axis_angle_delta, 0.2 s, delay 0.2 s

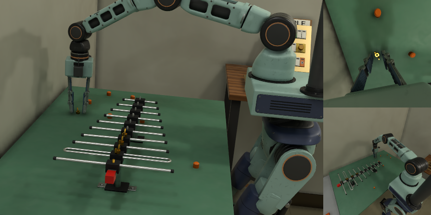R 686 -145 28, 1 -1 -100, -99 -16 -1, 32. Base. Camera 274 1578 658, 6 -94 -33, -99 -9 8

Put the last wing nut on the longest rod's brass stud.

position: 0.0 0.0 -0.7; rotation: 0.66 -0.42 -0.62 0.2
base: 0.0 0.0 0.0
